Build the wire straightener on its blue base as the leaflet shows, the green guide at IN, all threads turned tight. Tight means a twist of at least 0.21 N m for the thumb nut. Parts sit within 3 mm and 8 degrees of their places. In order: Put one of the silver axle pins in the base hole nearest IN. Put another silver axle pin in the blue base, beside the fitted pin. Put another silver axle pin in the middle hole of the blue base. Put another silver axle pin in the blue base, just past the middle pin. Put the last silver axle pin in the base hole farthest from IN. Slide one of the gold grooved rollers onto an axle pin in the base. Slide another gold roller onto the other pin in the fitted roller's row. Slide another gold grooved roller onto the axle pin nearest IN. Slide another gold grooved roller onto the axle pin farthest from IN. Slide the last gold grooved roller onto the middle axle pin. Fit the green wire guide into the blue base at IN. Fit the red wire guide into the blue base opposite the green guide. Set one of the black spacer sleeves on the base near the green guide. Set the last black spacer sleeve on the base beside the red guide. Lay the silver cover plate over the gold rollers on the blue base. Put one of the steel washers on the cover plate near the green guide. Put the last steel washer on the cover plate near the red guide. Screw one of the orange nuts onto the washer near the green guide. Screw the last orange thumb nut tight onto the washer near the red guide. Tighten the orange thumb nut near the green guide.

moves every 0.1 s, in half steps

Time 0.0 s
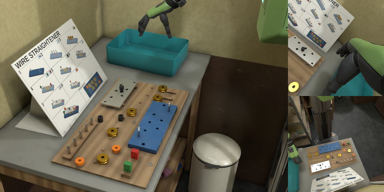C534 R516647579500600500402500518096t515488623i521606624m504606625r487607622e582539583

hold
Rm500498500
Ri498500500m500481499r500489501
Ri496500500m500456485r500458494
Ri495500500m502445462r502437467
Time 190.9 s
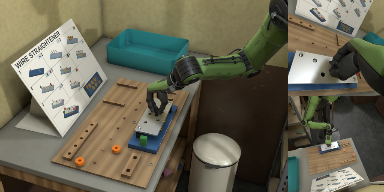C534 R516682498499600500427499569010t515534624i524559625m506559625r490543555e596647522

R501508498500496500500
R501508498
R501508498500496500500
R500508500
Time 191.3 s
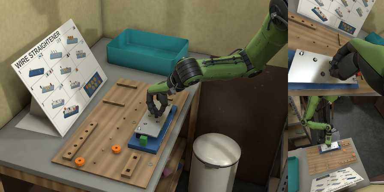C534 R516684498499600500426499567010t515534624i524559625m506559625r490543555e597647523

hold
hold
R498500499
hold
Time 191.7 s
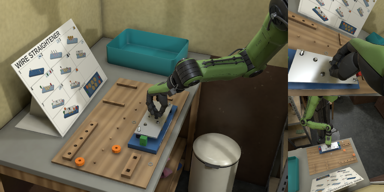C534 R516685499499600500425500566010t516534625i524559625m506559625r490543555e598647523

hold
R503496499
hold
hold
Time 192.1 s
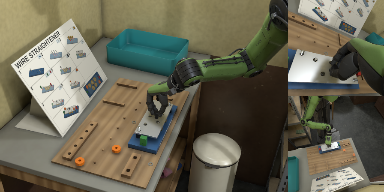C534 R516684498499600500425499566010t516534625i524559625m506559625r490543555e598647523

Rt500509497i499495498m500496498
Rt500501500i500499500m500499500
R501494498t500499500i500501500m500501500
R501490498500502500500t500498500i500503500m500503500
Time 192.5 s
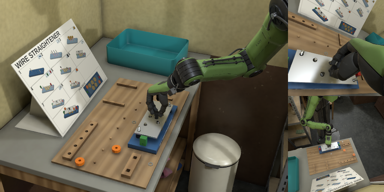C534 R517684498499600500425499567013t516532625i524561626m506560625r490543555e597647523

R500478500500512500500t500497500i500504500m500504500
R500468500499520497500t500493500i500507500m500507500r500499502
R500476500501516498500m500506500r500499505
Rr500497506
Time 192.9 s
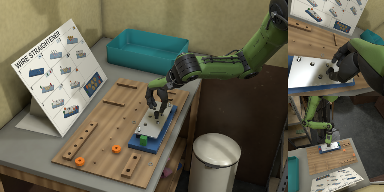C534 R516679498500600500432500574027t516526625i524567626m506567625r490542559e594648521

Rm500502500r500498506
R500500500500500500500i499501500r500499505
Rr500500504 B500500499
B500500489
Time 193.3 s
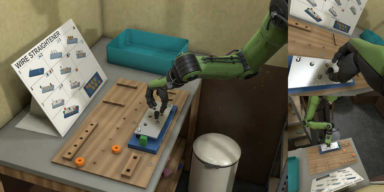C534 R517679499500600500433500574029t515525625i523569626m506568625r490540565e594648521

B500500471
R502500501 B500500453
R503500503 B500500443
B500500444
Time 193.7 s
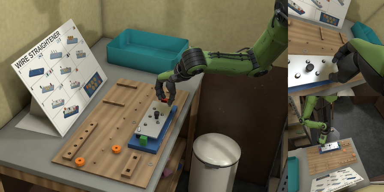C534 R526679513500600500443500582029t515525625i523569626m506568625r490540566e604648525

B500500454
B500500473
R499498497
hold
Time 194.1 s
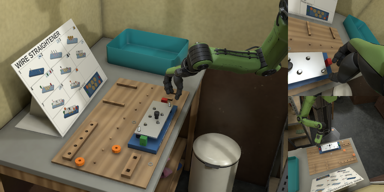C534 R532679520500600500449500586029t515525625i523569626m506568625r490540566e612648527

hold
R498500499
hold
R500500500
hold
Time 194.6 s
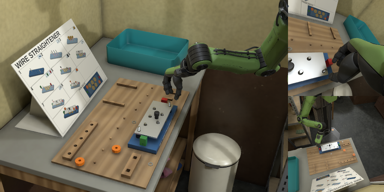C534 R532679520500600500449500586029t515525625i523569626m506568625r490540566e612648527

hold
Rt504502500i501504500m500501500
Rt528515497i502522500m500513504r500499507
Rt547535485i503545493m500542503r498508533
Rt545552468i502561477m499569487r495549553
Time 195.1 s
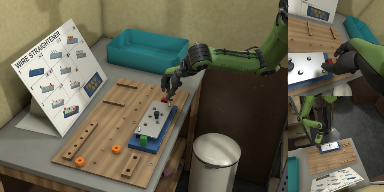C534 R532679520500600500449500586038t554546618i526602623m506597630r490541588e612648527

Rt519559457i501547477m498565476r491593532
Rt495548462i500526481m498540476r491590501
Rt489526479i500511489m499516486r499553482
Rt492507496i499502499m500504496
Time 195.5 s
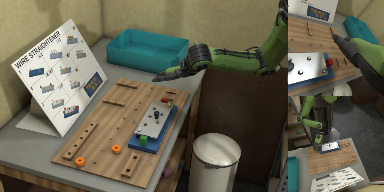C534 R532679520500600500449500586029t561602575i527641599m504651604r481638605e612648527

Rt498493507i493480517m499479515r503495503
Rt494479513i490445529m499430520r503455517
Rt483466511i493420522m501401487r506413497
Rt470457501i498432506m503420457r506415460
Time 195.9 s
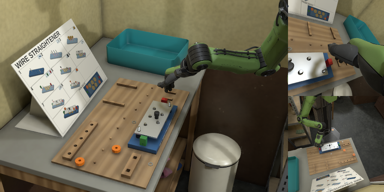C534 R532679520500600500449500586000t547576589i517571629m504562612r488568614e612648527

Rt472464494i500463497m503463456r504451447
Rt481477493i500488497
Rt490489498m500498493
Rt495496497m500500495r500500497
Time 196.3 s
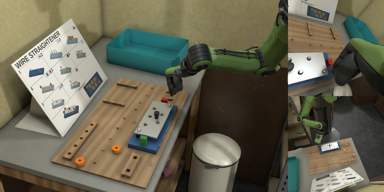C534 R532679520500600500449500586000t523545584i517549625m506543578r490540567e612648527

R485504494498494499500t498499499
R461512485498482499500t499499498
R435520474495476496500
R420526469492480493500t499500498
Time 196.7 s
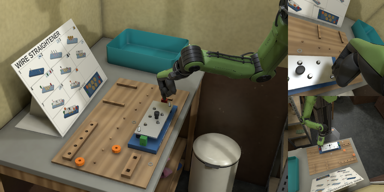C534 R522682516502600498439503579000t522544582i517548625m506543575r490540566e607651522

R411530465488486491500t499500498
R410532467487490490500t499500499
R417536470488490491500
R432540476490488492500
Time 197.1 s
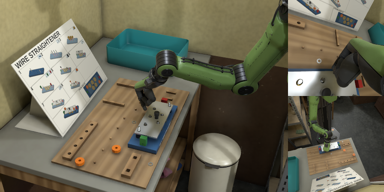C534 R505689510510599490433515573000t521544580i517548625m506543575r490540566e590656508

R446540479493486495500
R457534483496486499500
R472524489497488501500
R487512495
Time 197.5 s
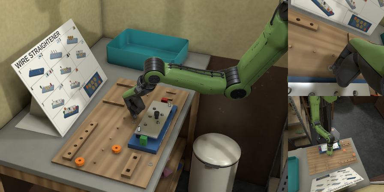C534 R497696506513598488427518567000t521544580i517548625m506543575r490540566e582656502

hold
R502498501500500500500
hold
hold
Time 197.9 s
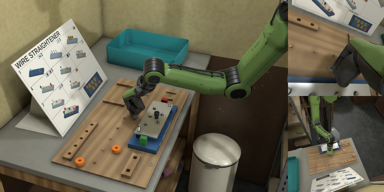C534 R497696506513598488427518566000t521544580i517548625m506543575r490540566e582656502

R499512502500498500500
R501522503
R502518501500498500500
hold
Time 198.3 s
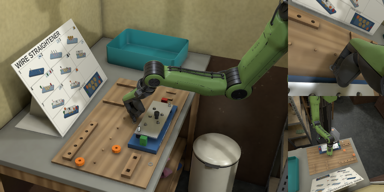C534 R497699507513598488426518565000t521544580i517548625m506543575r490540566e583657502

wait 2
R500502500
R500504500
R496504500500498500500
R491502501
R487502501500498500500
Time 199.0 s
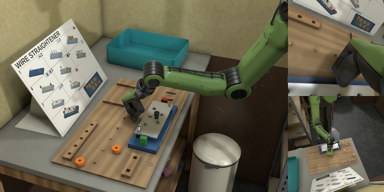C534 R496699507513598489426517565000t521544580i517547624m506543575r490540566e582656501

R487502501
R489502500500498500500
R489500500
R487500501500498500500i500503501
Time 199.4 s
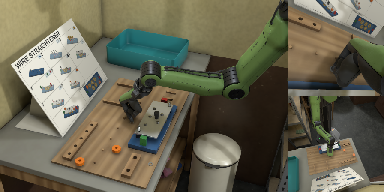C534 R494699507513598489425517564000t521544580i517546624m506543575r490540566e580656501

R487502501
R489502500500498500500
R489502500i499503501
R487500501500498500500i499504501
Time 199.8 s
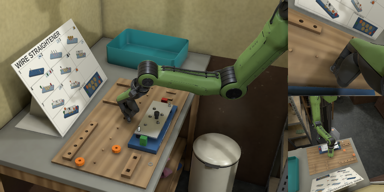C534 R492699507514598489424517563000t521544580i518546624m506543575r490540566e578655500

R487500501
Ri499504501
hold
hold
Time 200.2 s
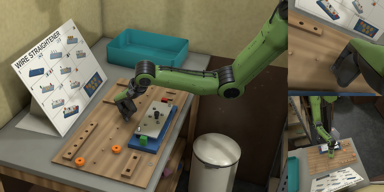C534 R490699507514598489424518563000t521544580i517547624m506543575r490540566e576655500

R507482481500492500500i499505502
R513464460501484503500
R521454442501474503500i500501500
R526458433503468503500i500497499
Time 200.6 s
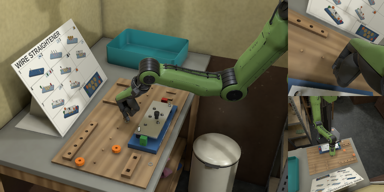C534 R492693501513599491418516554000t521544580i517551625m506543575r490540566e579656498

R527460431502464505500
R528462429504462506500i500498499
R526464429503462508500i500499500
R526472429502462507500
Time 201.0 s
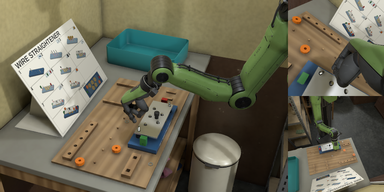C534 R498685487510599497405511531000t521544580i517548624m506543575r490540566e585660491

R528488427502464507500i500499500
R528504427501462509500i500499500
R530520424501462509500
R531530420499464508500
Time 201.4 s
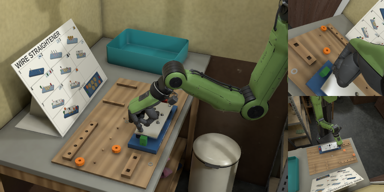C534 R503685472505600500400505504000t521544580i517547624m506543575r490540566e593663481

R532540418500466506500
R531544422500468506500
R524542432499474504500
R519532447499482502500
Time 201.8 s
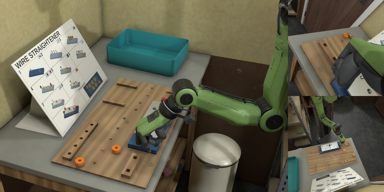C534 R509693457500600501402500482000t521544580i517547624m506543575r490540566e602664469

R510518469499490502500
R505506487
hold
hold
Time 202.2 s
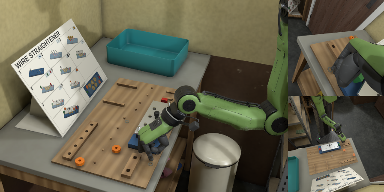C534 R511696453499600500403500477000t521544580i517547624m506543575r490540566e605664466

R500512500
R500522500
R500518500
hold
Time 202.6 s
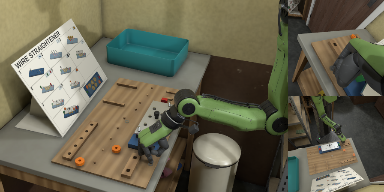C534 R511699453500600500403500478000t521544580i517547624m506543575r490540566e605664466

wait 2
R500502500
R500504500
R504504501499502497500
R507502503i500502501
